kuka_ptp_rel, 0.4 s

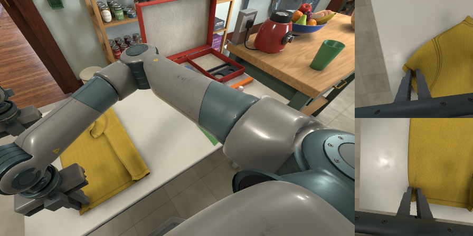R joints 86 -4 -97 113 -97 85 -63, 376 134 14, 0 -1 -100, 0 -100 1, 13. L joints 85 35 -93 89 86 -84 54, 666 210 14, 0 0 -100, 0 -100 0, 13. Torso joints 626. Base. Camera 119 -41 548, 54 -36 -76, -55 -83 0

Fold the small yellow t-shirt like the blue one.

R: PTP_REL {A1 0.06, A2 0.43, A3 -0.09, A4 0.66, A5 -0.13, A6 0.04, A7 0.23}
R: GRIP(8.4)
L: PTP_REL {A1 0.57, A2 -0.44, A3 -0.93, A4 0.02, A5 0.39, A6 0.57, A7 0.49}
L: GRIP(8.3)
